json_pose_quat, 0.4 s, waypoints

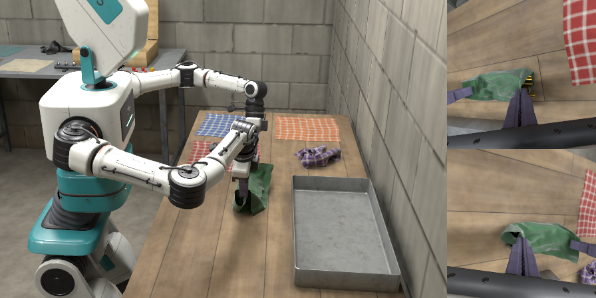R 484 19 77, 4 37 -93, 18 91 37, 2. L 518 188 81, -3 -33 -94, 13 93 -33, 2. Base. Camera 432 -1441 876, -1 91 -41, 100 1 0
{"right": {"position": [0.484, 0.019, 0.077], "rotation": [0.002, 0.091, 0.977, 0.191], "gripper": 0.002}, "left": {"position": [0.518, 0.188, 0.081], "rotation": [0.005, -0.068, -0.983, 0.169], "gripper": 0.002}, "base": [0.000, 0.000, 0.000]}

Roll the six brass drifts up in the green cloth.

{"right": {"gripper": 0.001}, "left": {"position": [0.515, 0.190, 0.087], "rotation": [0.007, -0.065, -0.983, 0.174], "gripper": 0.000}}
